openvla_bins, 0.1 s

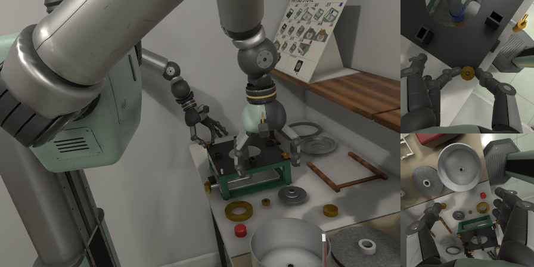R 149 64 706, 17 91 39, -98 12 14, 99, tips 0 -59 145, 23 58 147, 0 58 147, -23 58 147. L 32 32 1268, 47 88 4, -75 42 -52, 23, tips 0 22 144, 23 -79 145, 0 -18 147, -23 -79 145. Base. Camera 1448, -17 -91 -38

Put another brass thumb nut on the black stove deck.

128 128 128 128 128 128 201 128 128 128 128 128 128 128 128 128 128 128 128 128 128 128 137 123 137 16 128 128 128 128 127 128 128 128 128 128 127 128 128 128 128
